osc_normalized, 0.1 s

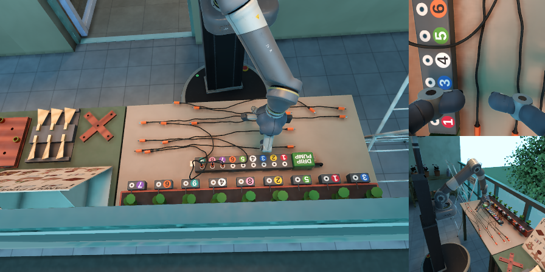R 579 38 87, 8 -11 -99, -98 18 -10, 26, tips 0 -26 158, 30 125 157, 0 24 160, -30 124 158. Base. Camera 961 -172 1009, -42 0 -91, 13 99 -7

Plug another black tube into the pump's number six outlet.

[0.005, 0.058, -0.002, 0.057, 0.018, -0.095, 0.65, 0.000, 0.000, 0.000, 0.000, 0.000, 0.000, 0.000, 0.000, 0.000, 0.000, 0.000, 0.000, 0.000, 0.000, 0.000]
